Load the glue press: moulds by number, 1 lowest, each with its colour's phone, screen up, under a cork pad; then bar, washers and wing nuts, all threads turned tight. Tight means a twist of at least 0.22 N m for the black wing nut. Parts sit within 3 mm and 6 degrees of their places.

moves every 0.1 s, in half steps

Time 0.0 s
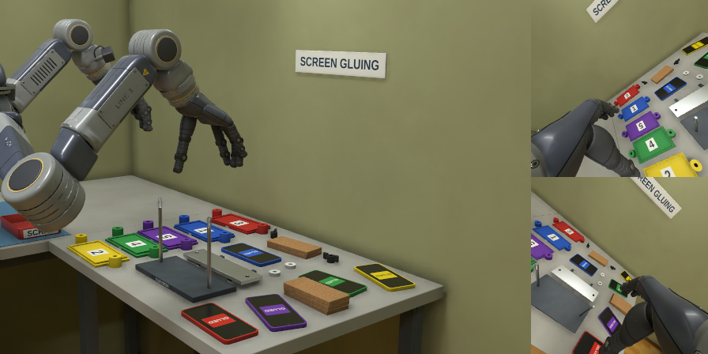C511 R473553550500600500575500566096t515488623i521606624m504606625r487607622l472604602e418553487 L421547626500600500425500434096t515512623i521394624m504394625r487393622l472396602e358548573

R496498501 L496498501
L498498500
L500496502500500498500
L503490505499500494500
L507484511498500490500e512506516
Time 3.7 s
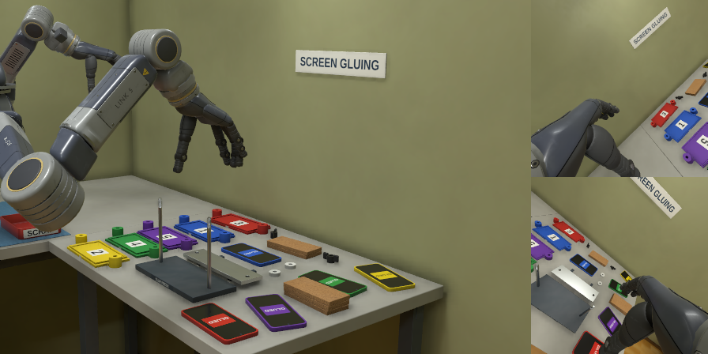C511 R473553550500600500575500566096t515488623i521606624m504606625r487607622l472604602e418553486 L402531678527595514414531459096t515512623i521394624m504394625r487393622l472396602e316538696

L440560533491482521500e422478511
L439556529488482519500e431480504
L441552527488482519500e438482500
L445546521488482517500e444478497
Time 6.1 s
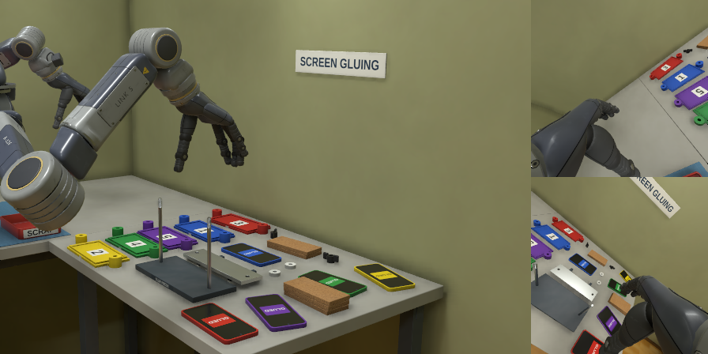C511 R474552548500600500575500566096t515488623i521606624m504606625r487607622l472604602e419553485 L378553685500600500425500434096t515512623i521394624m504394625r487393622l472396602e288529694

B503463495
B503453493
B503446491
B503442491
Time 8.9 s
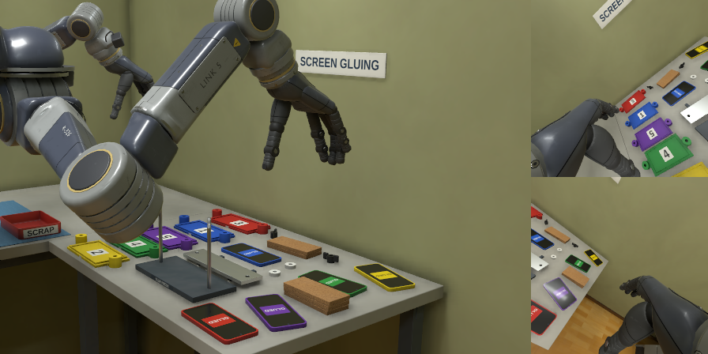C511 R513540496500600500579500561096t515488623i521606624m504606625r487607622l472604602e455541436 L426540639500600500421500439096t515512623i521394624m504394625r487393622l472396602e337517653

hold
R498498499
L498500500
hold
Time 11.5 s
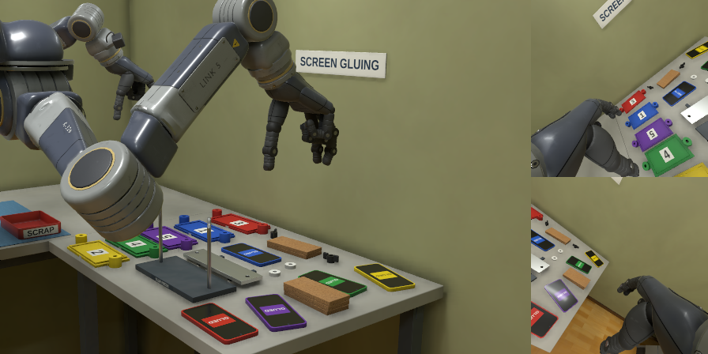C511 R512542499499600501580500560085t515496624i524594626m506598625r490540566l479539560e455541437 L426541640500600499421500439085t515504624i524406626m506402625r490460566l479461560e337517653

R481530585505504503500t500513500i500490499m500488500 L509532527495500495500t500488500i500510500m500512500
R476536596507504502500t500513500i500489500m500488500e530514532 L509538531495500495500t500488500i500511500m500512500
R474538599507504502500t500513500i500488500m500488500e534510537 L512538532495500495500t500488500i500511500m500512500
R474536599507504502500t500512500i500489500m500488500e537512543 L512536532494500493500t500488500i500511500m500512500
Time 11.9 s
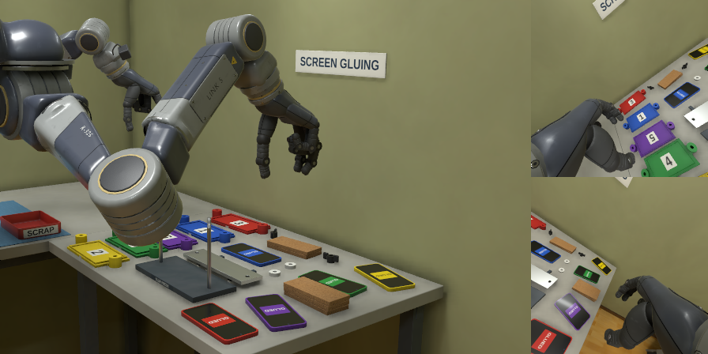C511 R508549519497600505582500558056t515511624i524581625m506583625r490540566l479539559e462544444 L429549646503600495421499439057t515490624i524419626m506417625r490460566l479461560e335525653

R474536599507504502500t500509500i500495500m500490500e541512550 L511536530494498493500t500490500i500505500m500507500
R474538599507504504500t500502500i500496500m500495500e539514552 L511538530495498495500t500498500i500504500m500505500
R476538598507504504500t500502500m500497500e538514557 L514538532495500495500t500498500m500503500
R476540598507504502500t500503499i500496499m500498499r500500499e535514561 L514540532494500493500t500498499i500504499
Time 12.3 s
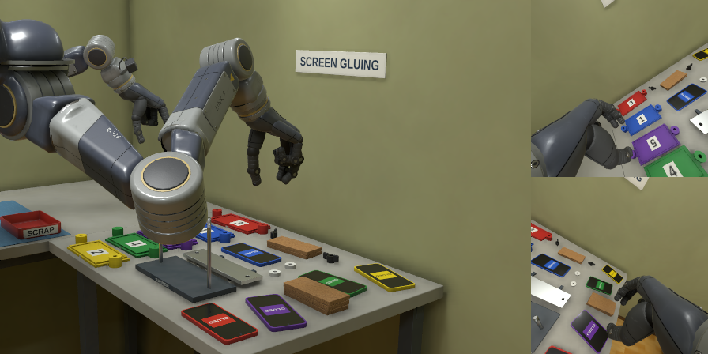C511 R503558541494599510583500555040t515519624i524574625m506574625r490540566l479539559e470547455 L433558653507599490421500439042t515483625i524426626m506425625r490460566l479461560e334532652

R476540598507504502500t500499500i500499500m500499500e534514564 L511540530492500494500t499500500i500501500
R476540596507504504500t500501500 L511540530492500494500t500496499i500502499m500502499
R476540596509504504500 L511540530495500495500t501488498i499505499m500506498r500500498l500500498
R476540596509506502500t500501500 L511540530495498495500t500499500i500499500m501500500r500501500l500500499
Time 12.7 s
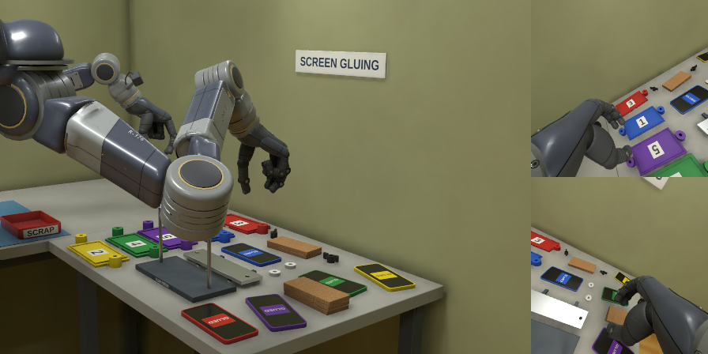C511 R498567563491598515585499553038t515520624i524573625m506573625r490540566l479539559e477550470 L436567660511598485421500439034t515477624i524429625m506428624r490460566l479461560e333540650

R476540596507506502500e518514576 L513540530494498493500r500500501l501500500e505524495
R476540596507504502500e514510577 L513540530494500493500r500500501l500500501
R476538596507504502500e509512578 L511538530495500495500
R476538596507504504500e503514582 L511538530495500495500
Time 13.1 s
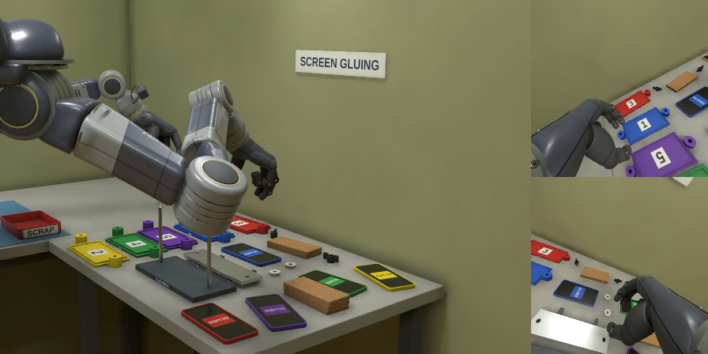C511 R493576585490597520587499549038t515520624i524573625m506573625r490540566l479539559e480553487 L439576666515597480421500439038t515479624i524427625m507427625r490460566l479461560e334545649

R478538596507504504500e499512582 L513538530495500495500
R476538596507504502500e495510581 L513538530495500495500
R476536598509504502500e489506583 L513536530495500495500
R476536598509506502500e485504584 L513536530495498495500
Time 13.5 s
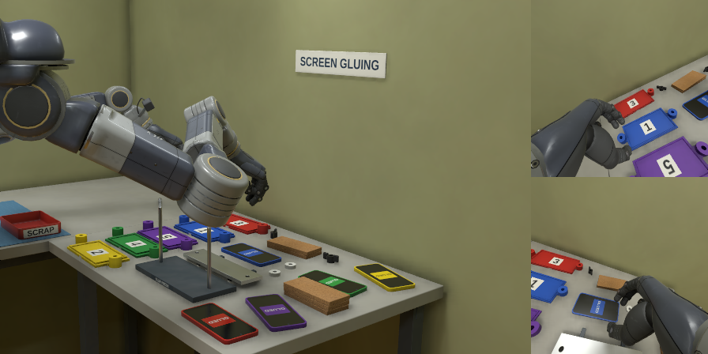C511 R487584607487596525588499547038t515520624i524573625m506573625r490540566l479539559e479555505 L442584674518595476421500439038t515480624i524427625m507427625r490460566l478461560e337549648

R478536596507506502500e481500585 L513536528494498493500
R478536596507504502500 L513536528494500493500
R478536596509504502500 L513536530495500495500
R479540592509506504500 L515540527493500496500
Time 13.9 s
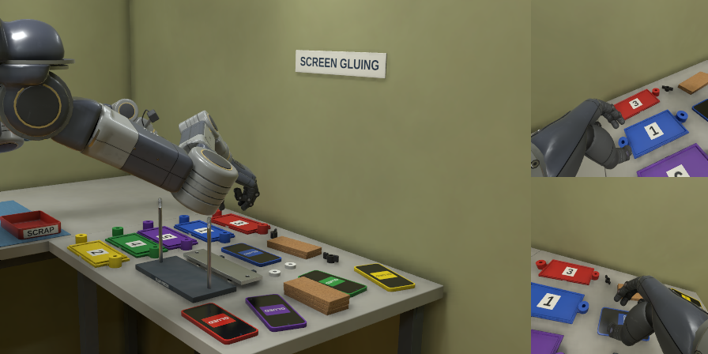C511 R482593629486594530590499544038t515520624i524573625m506573625r490540566l479539559e473555524 L446593680522593471421500439038t515480624i524427625m507427625r490460566l478461560e342553646

R482542589509506504500e461494577 L512544526492500494500
R486544569509506504500 L509546520494498493500
R491544547509506504500 L506546515495498495500
R495540522507504502500 L503542505495500497500
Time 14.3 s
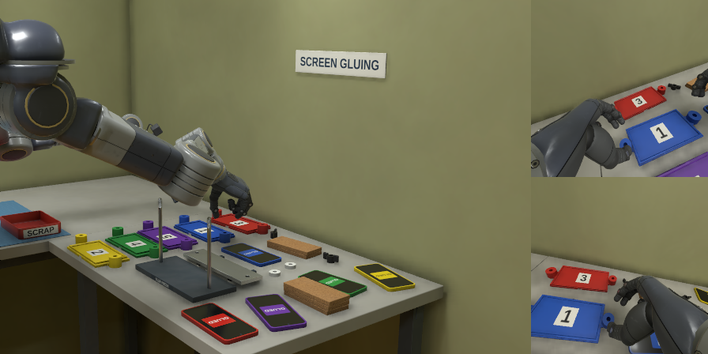C511 R478603646484592536592500540038t515520624i524573625m506573625r490540566l479539559e465556537 L448603685526590466421500438038t515480624i524427625m507427625r490460566l478461560e348558645

R499534504 L502534500
R501522498 L499520496
L499506496
hold
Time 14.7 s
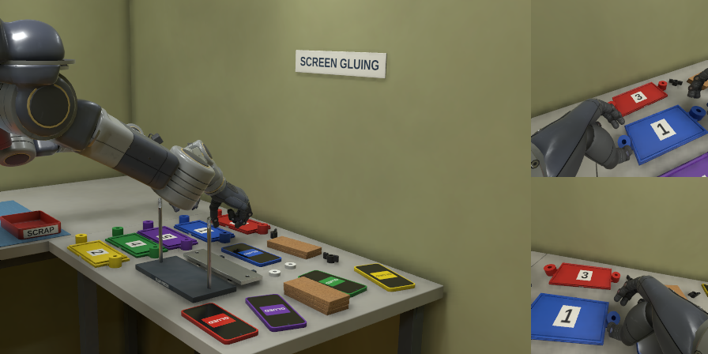C511 R478608647484591537592500539038t515520624i524573625m506573625r490540566l479539559e463558538 L448608686527590465421499438038t515480624i524427625m507427625r490460566l478461560e349560643

R499498496
hold
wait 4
R499496494 L501496496
hold
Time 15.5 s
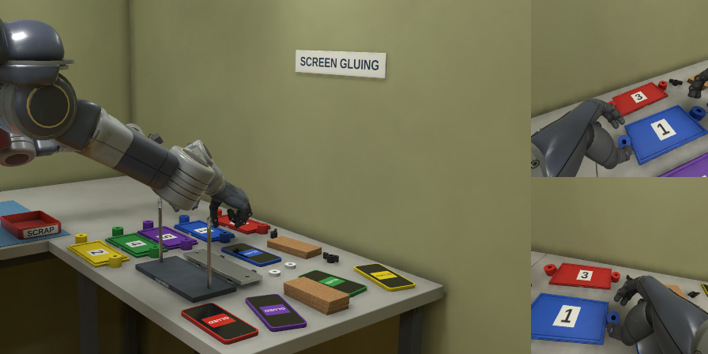C511 R478608647484591537592500539038t515520624i524573625m506573625r490540566l479539559e463558537 L448608686527590465421499438038t515480624i524427625m507427625r490460566l478461560e349560643

hold
hold
R500514498 L495516497501498498500
R498532499502498501500t500504500i500496500m500496500 L493532498t500496500i500504500m500504500e501510494
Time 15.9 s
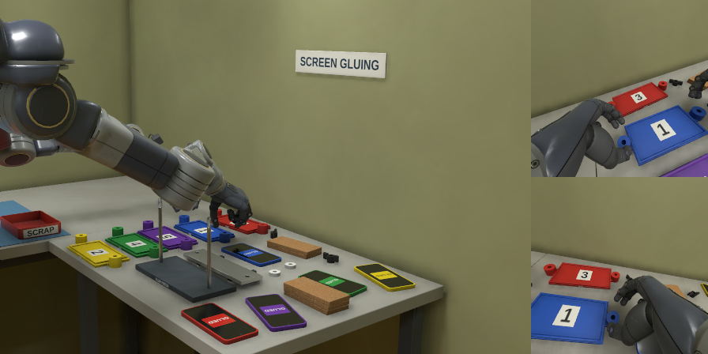C511 R478609646484591537592500539038t515520624i524573625m506573625r490540566l479539559e463558537 L448610685527590466422500438038t515480624i524427625m507427625r490460566l478461560e349561643

R498536499i500495500m500495500 L495536497t500495500i500505500m500505500
R499528496500500500500t500504500i500495500m500495500 L498526499t500495500
R499516496t500504500i500495500m500495500 L499516496t500496500i500505500m500505500
Rt500504500i500495500m500495500 Lt500496500i500505500m500505500
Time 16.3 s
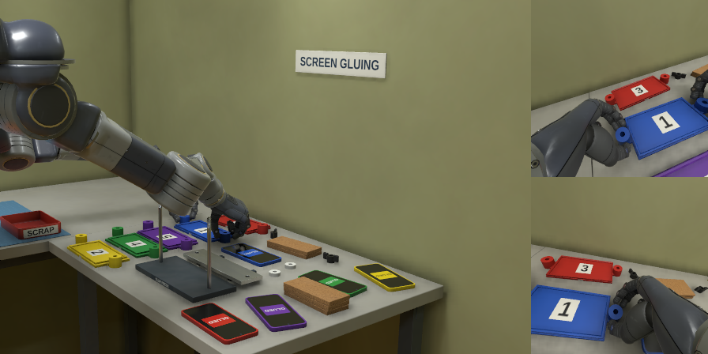C511 R478616646483591537592500540028t515525624i524567625m506568625r490540566l479539559e461560537 L448616686528590466422500438028t515475624i524432625m507432625r490460566l478461560e349563641

Ri500495500m500495500 Lt500496500i500505500m500505500
Rt500501500i500494500m500495500 Lt500496500i500505500m500505500
Rt500499500i500500499m500495500 Lt500498500i500501500m499501500
R500496498t500505499i499498499m500498499 L500496498t501491498i499503499m499503499r500500498l501500498
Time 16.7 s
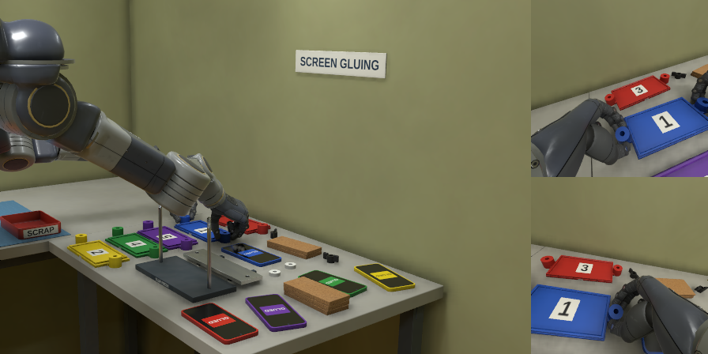C511 R478616646484591537592500540023t515525625i524563626m506563626r490540566l479539559e461560537 L448616685528590466422501438023t515474625i524436626m507436626r490460566l478461560e349563641

R500492498t501513497i499496498m500497498r500500498l500501498 L500492498t502484495i499506498m499506497r500500497
R500486498t501518495i499493498m500496497r500500497l501500497 L499484496t502482494i499508497m500507496l501500497
R499476496t501513497l501500497 L499474496t502483495i499510497m500509496r500500497
R499470496r500500497l501500498e510486500 L500472498r500500497l501500497
